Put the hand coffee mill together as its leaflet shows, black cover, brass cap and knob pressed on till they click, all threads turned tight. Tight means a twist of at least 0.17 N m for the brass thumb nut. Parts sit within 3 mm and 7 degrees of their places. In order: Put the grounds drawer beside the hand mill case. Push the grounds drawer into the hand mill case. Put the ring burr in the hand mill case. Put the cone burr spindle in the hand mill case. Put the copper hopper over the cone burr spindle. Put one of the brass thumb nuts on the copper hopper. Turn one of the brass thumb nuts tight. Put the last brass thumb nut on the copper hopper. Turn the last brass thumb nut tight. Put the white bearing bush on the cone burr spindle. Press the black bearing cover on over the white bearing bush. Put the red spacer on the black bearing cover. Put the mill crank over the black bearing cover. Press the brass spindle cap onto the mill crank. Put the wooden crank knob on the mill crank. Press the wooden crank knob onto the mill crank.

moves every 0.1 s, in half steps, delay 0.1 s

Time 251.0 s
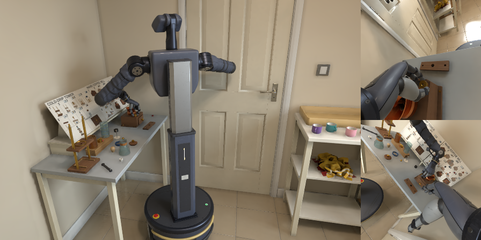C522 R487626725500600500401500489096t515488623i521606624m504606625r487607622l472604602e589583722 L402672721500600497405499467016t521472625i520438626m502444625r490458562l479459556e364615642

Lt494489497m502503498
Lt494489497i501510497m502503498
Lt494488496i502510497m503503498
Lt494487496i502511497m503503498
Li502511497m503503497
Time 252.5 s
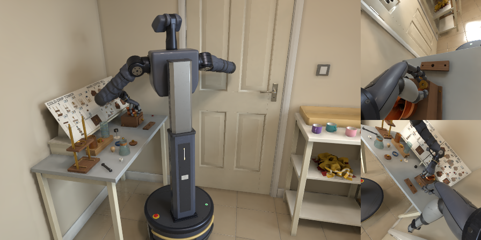C522 R487626725500600500401500489096t515488623i521606624m504606625r487607622l472604602e589583722 L402672721500600497405499467025t514477625i529438626m506435626r490458562l479459556e364615642

Lt504493499i495502499m499506499
Lt499488498i497508499m503508498
Lt497485497i498511498m504509497
Lt494489498i499510498m503505499
Lt494489498i500509498m502503499
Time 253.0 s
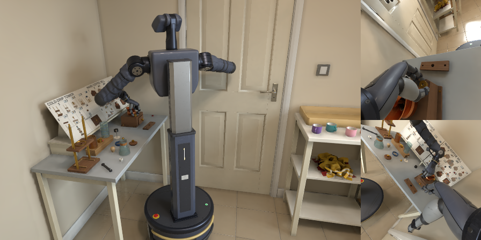C522 R487626725500600500401500489096t515488623i521606624m504606625r487607622l472604602e589583722 L402672721500600497405499467015t521472624i519438626m502444625r490458562l479459556e364615642

Li502509498m502503499
Lt494488497i502510497m503503498
Li502510498m503503498
Lt494487496i502511497m503503497
Lt495486496m503504497
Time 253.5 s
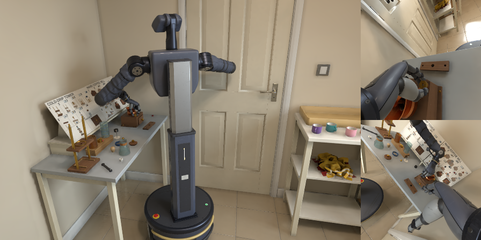C522 R487626725500600500401500489096t515488623i521606624m504606625r487607622l472604602e589583722 L402672721500600496406499467017t517472625i523440626m506441626r490458562l478459556e364615642

Li500511497
Lt497486497m501505498
Lt498501500i502501500m501499500
Lt498504500i504498500m500496500
Lt499505500m499496500
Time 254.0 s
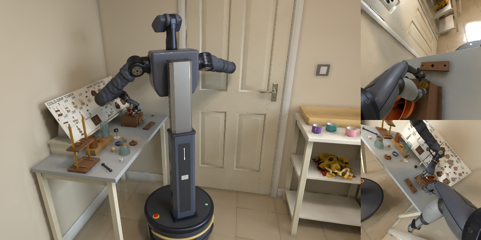C522 R487626725500600500401500489096t515488623i521606624m504606625r487607622l472604602e589583722 L402672721500600496406499467017t510472625i528444626m511437626r490458562l478459556e364615642

Lt502504500i501496500m497498500
Lt507502500i496494500m493501500
Lt511500500i492493500m490504500
Lt510499500i492494500m492505500
Lt506496500i494499500m496506500
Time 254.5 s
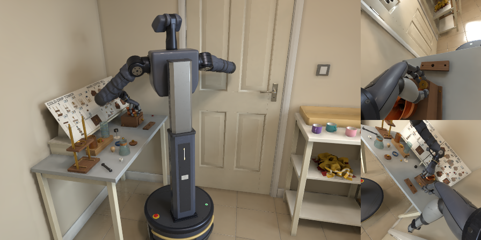C522 R487626725500600500401500489096t515488623i521606624m504606625r487607622l472604602e589583722 L402672722500600497405499467025t518477625i525436626m502436626r490458562l479459556e364615642

Lt500490499i496506499m501507498
Lt497485497i498511498m504509497
Lt494488498i499511498
Lm502504499
Lt495489497i501509497m502503499
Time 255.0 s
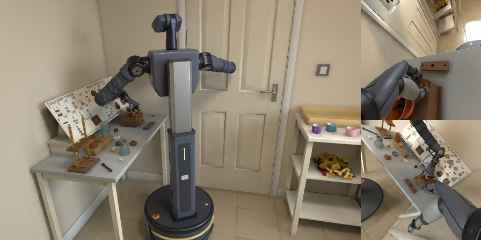C522 R487626725500600500401500489096t515488623i521606624m504606625r487607622l472604602e589583722 L402672721500600497405499467016t520472625i520438626m503444625r490458562l479459556e364615642

Lt495488497i502510498m503502499
Lt495488496i502510497m503502498
Lt495487496i502511497m503502498
Lt496486496i501511497m503503498
Lt496486496i500511497m503504498
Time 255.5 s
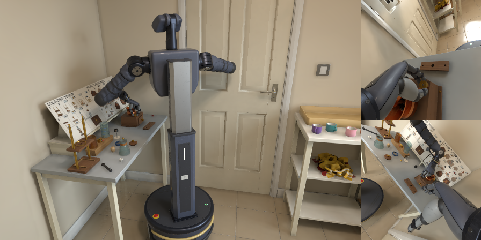C522 R487626725500600500401500489096t515488623i521606624m504606625r487607622l472604602e589583722 L402672722500600497406499467017t514472625i525441626m507440625r490458562l479459556e364615642

hold
Lt498500500i502502500m502499500
Lt499503500i503500500m501497500
Lt498504500i504498500m500495500
Lt500504500i502497500m498497500
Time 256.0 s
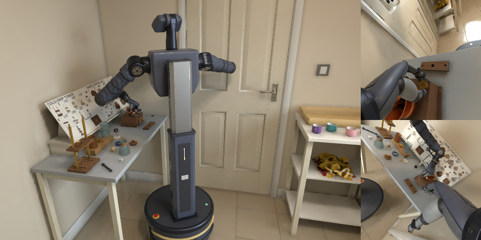C522 R487626725500600500401500489096t515488623i521606624m504606625r487607622l472604602e589583722 L402672721500600497406499467019t510474624i530443626m511436626r490458562l478459556e364615642

Lt505503500i498495500m494499500
Lt510501500i493494500m491503500
Lt512499500i491494500m490506500
L500504500t508497500i493497500m494506500
Lt502492499i496503499m499507499
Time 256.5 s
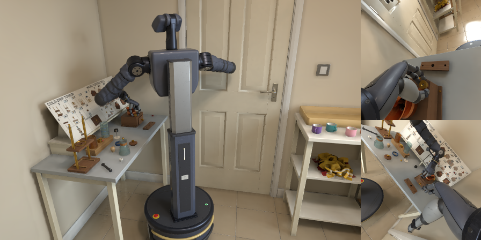C522 R487626725500600500401500489096t515488623i521606624m504606625r487607622l472604602e589583722 L402672722500600497405499467025t520476624i523435626m500438626r490458562l479459556e364615642

Lt498487498i498509498m503508498
Lt497485497i498510498m504508497
Lt495489498i499510498m503504499
Lt495489498
Lt494489497i502510497m502502498
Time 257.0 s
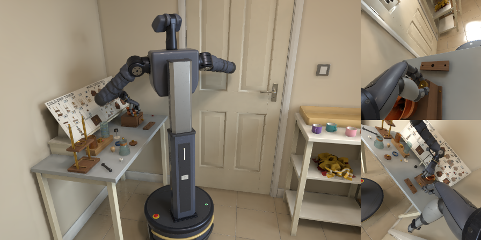C522 R487626725500600500401500489096t515488623i521606624m504606625r487607622l472604602e589583722 L402672721500600497405499467015t520472625i520438626m503444625r490458562l478459556e364615642

Lt494488497m503502498
Li502511497m504502498
Lt495487496i502511497m504503498
Li501511498m503503498
Lt497486497i500511498m502504498
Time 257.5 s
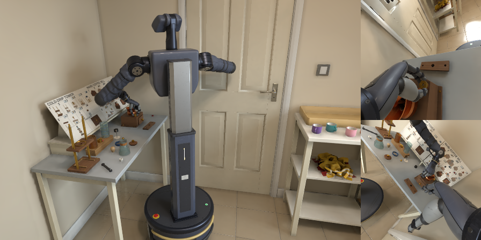C522 R487626725500600500401500489096t515488623i521606624m504606625r487607622l472604602e589583722 L402672722500600497406499467016t513472625i526441626m508440625r490458562l479459556e364615642

Lm501504498
Lt499501500i502501499m501497500
Lt500505500i504498499m500495500
Lm499495500
Lt504504500i500496500m496498500
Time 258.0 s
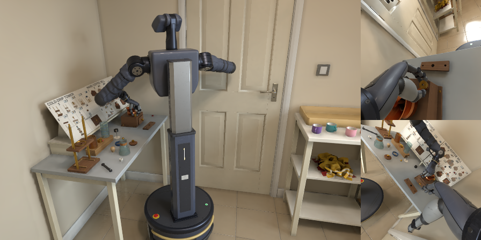C522 R487626725500600500401500489096t515488623i521606624m504606625r487607622l472604602e589583722 L402672722500600497406499467020t509474624i530443625m511436625r490458562l479459556e364615642

Lt508502500i495494500m492502500
Lt512500500i491493500m490505500
Lt510498500i492495500m493505500
Lt505494499i495500500m498506499
Lt499489498i497507499m502507498
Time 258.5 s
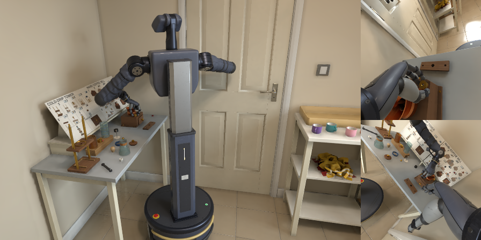C522 R487626725500600500401500489096t515488623i521606624m504606625r487607622l472604602e589583722 L402672722500600497406499467024t522476624i522435625m500439625r490458562l479459556e364615642

Lt497485498i498511499m504509498
Lt494489498i499510498m503505499
hold
Lt495489497i501510497m502502499
Lt495489497m502502499
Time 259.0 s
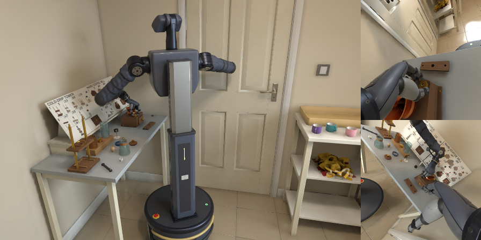C522 R487626725500600500401500489096t515488623i521606624m504606625r487607622l472604602e589583722 L402672721500600496406499467015t519472625i520438626m503444625r490458562l478459556e364615642

Lt494488496i502510497m503502498
Li502511497m503502498
Lt495487497i501511498m504503498
Lt496486497i500511498m503503498
Li499511497
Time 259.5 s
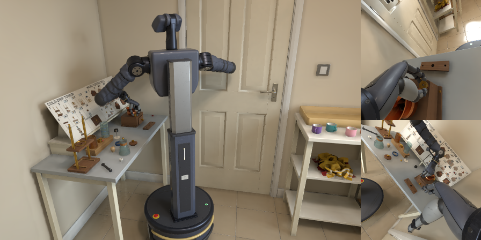C522 R487626725500600500401500489096t515488623i521606624m504606625r487607622l472604602e589583722 L402672721500600497406499467016t513472624i526442626m509440625r490458562l478459556e364615642

Lt498500500i502502499m502498500
Lt499503500i504499499m500495500
Lt499505500i504498500m500495500
Lt502504500i501497500m497497500
Lt507503500i496495500m493500500
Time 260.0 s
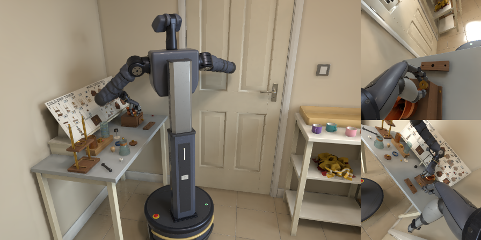C522 R487626725500600500401500489096t515488623i521606624m504606625r487607622l472604602e589583722 L402672722500600497406499467022t509475624i531442626m511434625r490458562l479459556e364615642

Lt511501500i492493500m490504500
Lt511499500i491494500m491505500
Lt507496500i494498500m496506500
Lt501491499i496505499m501507499
Lt498486498i498510499m504509498
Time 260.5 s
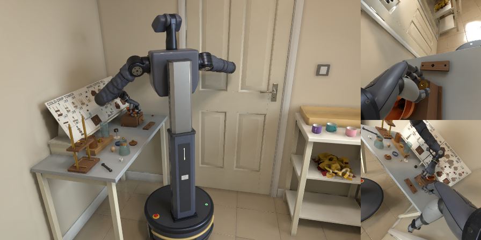C522 R487626725500600500401500489096t515488623i521606624m504606625r487607622l472604602e589583722 L402672722500600497405499467022t522475625i521435626m500440625r490458562l479459556e364615642

Lt497486497i499510498m504508498
Lt495489498i500509498m502503499
Lt494489497i500509497
Li501510498m502502499
Lt494488496i502510497m503502498
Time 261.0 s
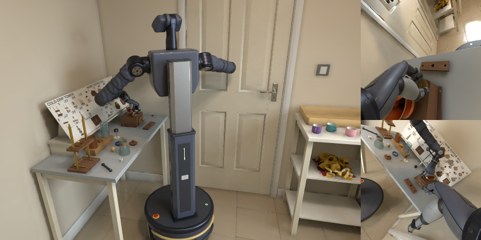C522 R487626725500600500401500489096t515488623i521606624m504606625r487607622l472604602e589583722 L402672721500600497406499467015t519471625i520438626m503444625r490458562l478459556e364615642

Li502511497m504502498
Lt495487497i501511497m504503498
Lt496486497i500511498m503503498
Lt497486497i500511498
hold
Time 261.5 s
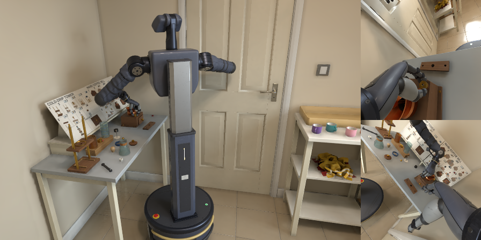C522 R487626725500600500401500489096t515488623i521606624m504606625r487607622l472604602e589583722 L402672721500600497406499467016t511472625i526442626m510439625r490458562l478459556e364615642

Lt499502500i503501499m501497500
Lt499505500i504498499m500494500
Lt500505500i503497500m499495500
Lt504504500i499495500m495498500
Lt509502500i494493500m492503500
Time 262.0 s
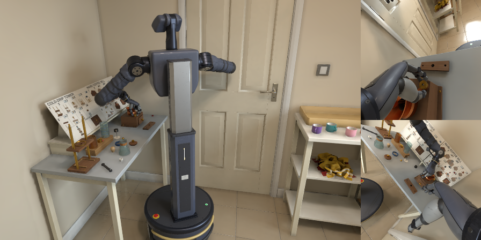C522 R487626725500600500401500489096t515488623i521606624m504606625r487607622l472604602e589583722 L402672722500600497406499467023t509476625i532441626m510434625r490458562l479459556e364615642

Lt512500500i491493500m490505500
Lt509497500i492496500m493506500
Lt504493499i495502499m498506499
Lt499487498i497508498m503508498
Lt497485497i498511498m504509497
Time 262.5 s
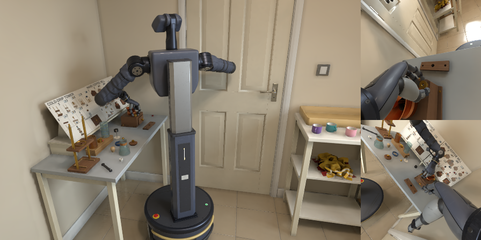C522 R487626725500600500401500489096t515488623i521606624m504606625r487607622l472604602e589583722 L402672722500600497405499467019t522473624i521436625m500441625r490458562l479459556e364615642

Lt494489498i499510499m503505499
Li500509498m502503499
Li501509497m502502499
Lt494488497i502510497m503502498
Li502510498
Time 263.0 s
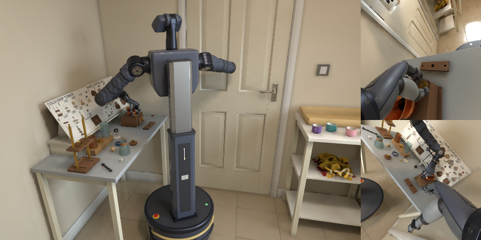C522 R487626725500600500401500489096t515488623i521606624m504606625r487607622l472604602e589583722 L402672721500600496406499467015t519472625i521439626m504443625r490458562l478459556e364615642

Lt494487496i502511497m504502498
Li501511497m504503498
Lt496486496i500511497
Lt498486497m501504499
Lt498501500i502501500m501498500
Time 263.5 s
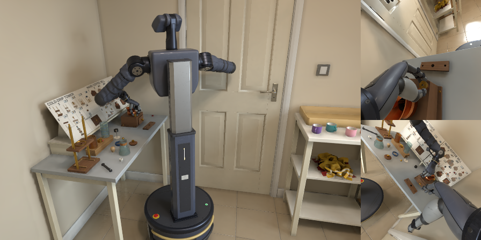C522 R487626725500600500401500489096t515488623i521606624m504606625r487607622l472604602e589583722 L402672721500600496406499467015t511472624i528443626m511439625r490458562l478459556e364615642

Lt499504500i503499500m500495500
Lt499505500i504498500m499495500
Lt503504500i500496500m497497500
Lt508502500i496494500m493501500
Lt511500500i492493500m490504500
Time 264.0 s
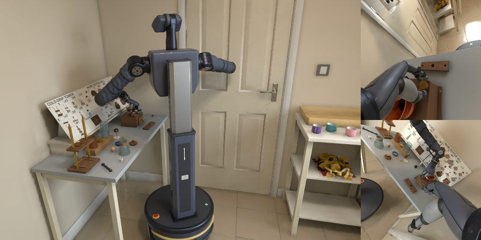C522 R487626725500600500401500489096t515488623i521606624m504606625r487607622l472604602e589583722 L402672722500600497405499467024t511477624i531440626m509434625r490458562l479459556e364615642

Lt510499500i492495500m492505500
Lt505496500i494499500m496506500
Lt501490499i496506499m501507499
Lt498485497i498510498m504509497
Lt494488498i499510498m504506498
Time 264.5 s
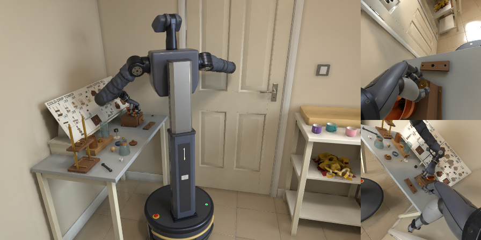C522 R487626725500600500401500489096t515488623i521606624m504606625r487607622l472604602e589583722 L402672722500600497405499467016t521472624i520438626m501443625r490458562l479459556e364615642

Li500509498
Lm502503499
Lt495489497i501509498m502502499
Lt494488496i502510497m503502498
Lm503502498
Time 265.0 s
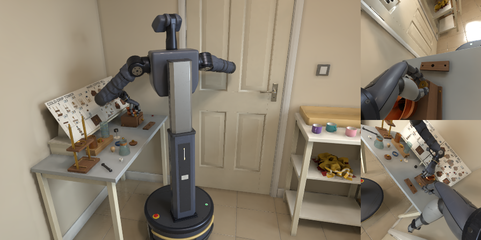C522 R487626725500600500401500489096t515488623i521606624m504606625r487607622l472604602e589583722 L402672721500600497406499467016t518472625i522439626m505442625r490458562l478459556e364615642

Lt495487496i501511497m504503498
Lt496486497i500511498
Lm502504498
L497504501t497500500i502503500m502498500
Lt498503500i503500499m501496500
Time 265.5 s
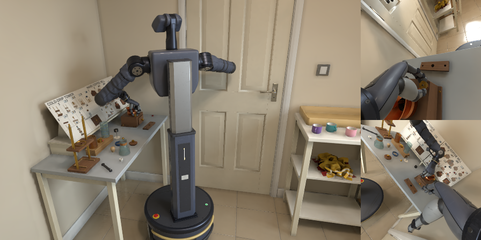C522 R487626725500600500401500489096t515488623i521606624m504606625r487607622l472604602e589583722 L402672721500600496406499467015t511472625i527443626m510439625r490458562l478459556e364615642

Lt498505500i504499499m500495500
Lt500504500i502497500m498496500
Lt505503500i498495500m494499500
Lt510501500i493493500m491503500
Lt512499500i491494500m491506500
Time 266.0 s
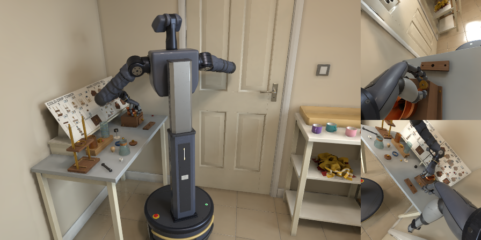C522 R487626725500600500401500489096t515488623i521606624m504606625r487607622l472604602e589583722 L402672722500600497405499467025t512477625i529439626m507434625r490458562l479459556e364615642

Lt508497500i493497500m494506500
Lt502492499i496503499m499507499
Lt498487498i497509499m503508498
Lt497485497i498510498m504508497
Lt495489498i499509498m503504499
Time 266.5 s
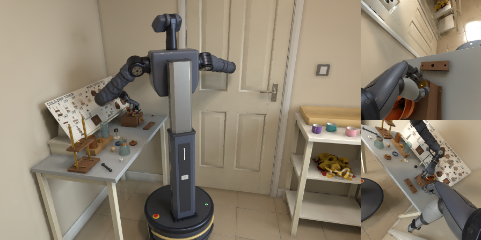C522 R487626725500600500401500489096t515488623i521606624m504606625r487607622l472604602e589583722 L402672721500600497405499468015t521471624i520438626m502444625r490458562l479459556e364615642

Li501509498m502503499
Lt494489497m502503499
Lt494488496i502510497m503502498
Lt494488496i502510497m504502498
Lt495487496i502510497
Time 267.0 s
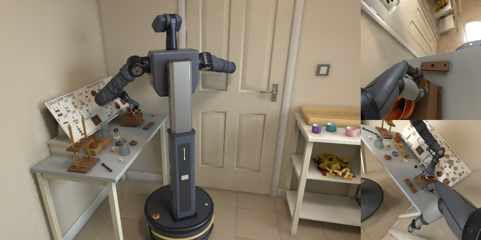C522 R487626725500600500401500489096t515488623i521606624m504606625r487607622l472604602e589583722 L402672721500600496405499467016t517472625i523440626m505441625r490458562l478459556e364615642

Lt496487497i501510498m503504498
Lt497486497i499510498m502504498
Li498510498
Lt501490498i499506498m500504498
Lt500499499i502501499m500499499
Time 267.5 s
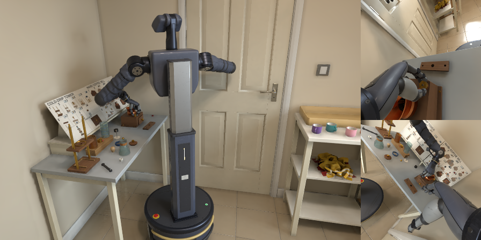C522 R487626725500600500401500489096t515488623i521606624m504606625r487607622l472604602e589583722 L402672721500600497405499467015t511471625i527444626m510439626r490458562l478459556e364615642

Lt498505500i504498500m500495500
Lt498505500i503497500
Lt501504500i501496500m498497500
Lt504502500i498496500m496500500
Lt506501500i496496500m495501500
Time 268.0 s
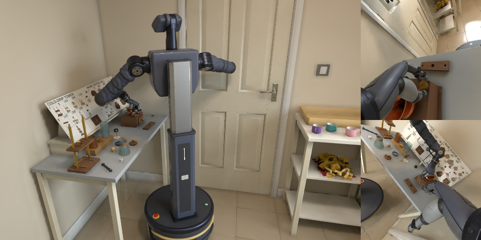C522 R487626725500600500401500489096t515488623i521606624m504606625r487607622l472604602e589583722 L402672722500600497405499467024t510476625i531441626m509434625r490458562l479459556e364615642

Lt499500500i501500500m501500500
Lt500499500i498496500m501498500r500501501
Lt501499500i496493500m500496500r500500502l500502503
Lt503499500
Lr500500502l500502504
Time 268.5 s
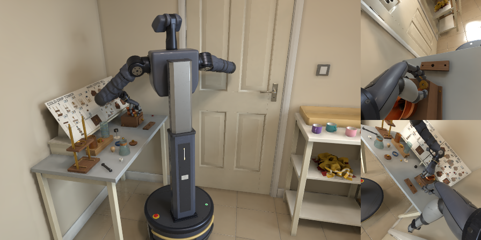C522 R487626725500600500401500489096t515488623i521606624m504606625r487607622l472604602e589583722 L402672722500600497405499467028t514476625i526434626m507432625r490458564l479461557e364615642

L500506500498504499500i498498500l500500503
L500506500500514500500r500501501
L500506500501522498500l500499502
L500504500501522498500r500501501
L501504498501518498500
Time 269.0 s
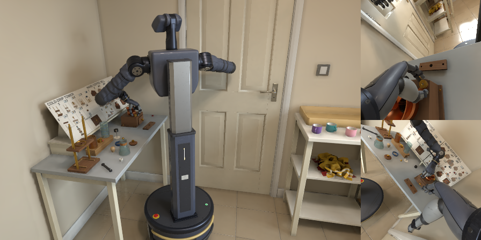C522 R487626725500600500401500489096t515488623i521606624m504606625r487607622l472604602e589583722 L401672721500600499402500478030t515476625i524431626m506431625r490459565l479461560e365615643

L503504499500510500500
L503502499
hold
hold
Lt500494500i500507500m500505500l500500499
hold
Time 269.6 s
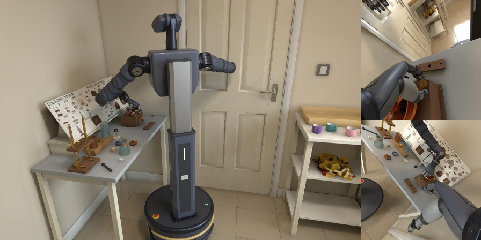C522 R487626725500600500401500489096t515488623i521606624m504606625r487607622l472604602e589583722 L401672721500600499401500484030t515475625i524431626m506431625r490460566l479461560e365615645

Lt500495500i500507500m500505500
Li500508499m500505500
Lt500500499i500502499m500505500
Lm500506500
Lm500503500
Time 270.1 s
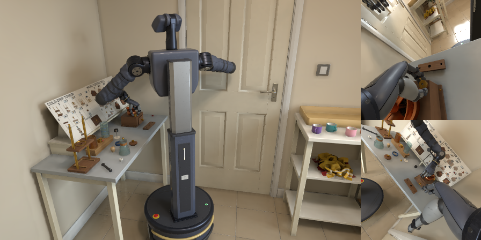C522 R487626725500600500401500489096t515488623i521606624m504606625r487607622l472604602e589583722 L402672721500600499401500484019t515472625i524438626m506439626r490460566l479461559e365615645

Lt500493499i499506499m500502499r500500499
Lt501488498i499508499m500503498r500500497l500499498
Lt501489498i499508498m500504497l501500497
Lr500500497l501499497
Lr500500497l501499498
Ll500500498
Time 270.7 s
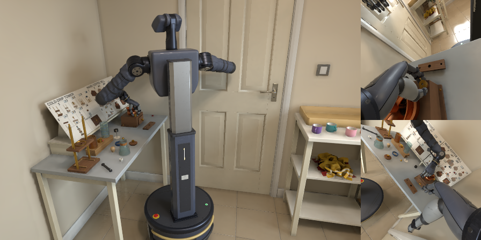C522 R487627725500600500401500489096t515488623i521606624m504606625r487607622l472604602e589583722 L401672721500600499401500484017t515471624i524438626m507440625r490460563l479460556e365615645

Lr500500497l500500498
hold
Lt501489497r500500497l500499498
Ll500499498
Lr499499498l500499498
Lm499505498l500499498
Li498508497r500499499
Lt502488497r500499499
hold
Li499509498r500499499
Lt501491498i499505499m500504499r500500501l500500501
Lt500503500i502497500m498497500r500501502
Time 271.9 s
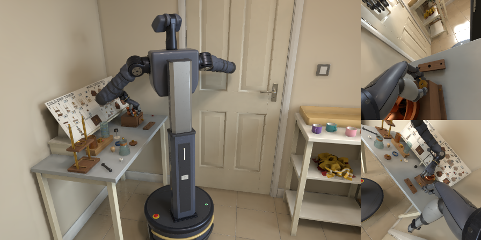C522 R487627725500600500401500489096t515488623i521606624m504606625r487607622l472604602e589583722 L401672721500600499401500484016t515470624i524438626m506440625r490458556l478458551e365615645

Lt500505500i502496500m497496500r500501503l500501502
Lt502504500i500496500m496498500r500501503l501501502
Lt504502500i497497500m496501500
Lt506501500i495497500m496504500r500500502l501500502
Lt505499500i495499500m498504500
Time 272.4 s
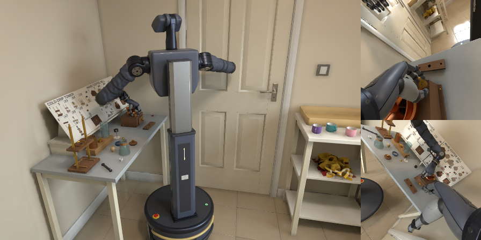C522 R487627725500600500401500489096t515488623i521606624m504606625r487607622l472604602e589583722 L401673721500600499401500484024t517475624i524434626m502437625r490459560l479459554e365615645

Lt502495499i497503499m500505499
Lt499488498i498508498m503507498r500500501
Lt498483497i499512498m504508498l500500501
Lt495486497i500510498m504505499
Li501510498m503504499r500500501
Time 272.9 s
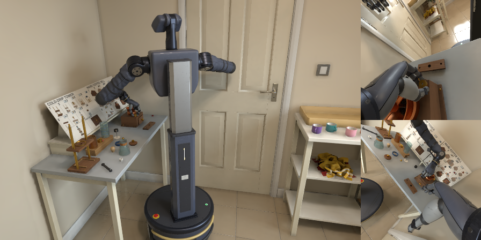C522 R487626725500600500401500489096t515488623i521606624m504606625r487607622l472604602e589583722 L401672721500600499401500484015t520470624i519437625m502443625r490459562l479459555e365615645

Lt495486496i502510497m502503498
Lt495485495i502510497m503503497
Lt495484495i502511497m503503497
Lt495483495i502511497m504503497
Li502512497m504504497
